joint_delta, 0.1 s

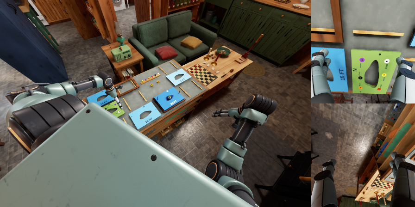R joints 22 -8 98 -8 -111 -91, 544 -196 176, 16 0 -99, 0 100 0, 126, tips 0 -75 146, 12 74 147, -12 74 147. L joints -24 67 94 66 -67 70, 335 543 65, 0 0 -100, -41 -91 0, 126, tips 0 86 139, 12 -85 140, -12 -85 140. Torso joints 780. Base. Head 32 58. Camera 111 38 757, 45 28 -85, 53 -85 0

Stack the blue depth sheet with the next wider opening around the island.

R500500499500500500500t500500500i500500500m500500500 L480533429565546427500t500500500i500500500m500500500 B500500500
